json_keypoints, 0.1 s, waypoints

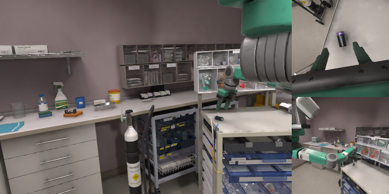R 424 516 1001, -3 32 -95, 100 6 -1, 62. Base. Camera -416 -223 1280, 43 89 -18, 90 -44 -6
{"arm": {"points": [427.8, 477.4, 1114.7, 383.5, 513.3, 1001.4, 465.5, 518.6, 1000.7]}, "base": [0.0, 0.0, 0.000]}

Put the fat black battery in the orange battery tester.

{"arm": {"points": [430.6, 481.5, 1105.3, 386.6, 518.0, 992.1, 468.6, 524.0, 992.0]}}
